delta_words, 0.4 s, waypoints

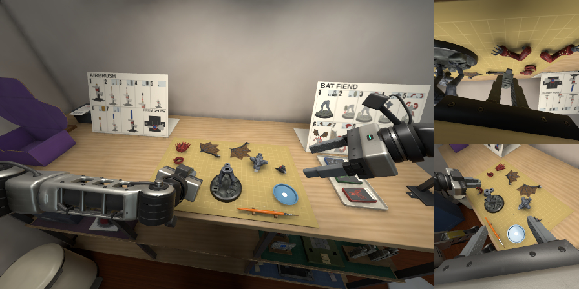R 233 254 244, -59 71 39, 55 0 84, 85. L -91 379 303, 10 58 81, -93 -23 28, 19. Base. Head 0 40. Camera 453, 0 64 76, 100 0 0

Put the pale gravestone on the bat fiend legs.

R right 0 L right 30 up 10 near 30 tipaway 24 ccw 4 tipright 11 close 18 B500500500
